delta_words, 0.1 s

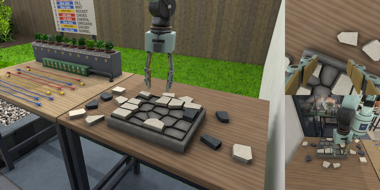R 69 373 856, -2 100 -2, 96 2 -29, 79. Camera 472, -1 44 90, 100 2 0

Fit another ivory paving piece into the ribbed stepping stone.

R right 34 down 21 away 35 tipaway 1 ccw 4 tipright 1
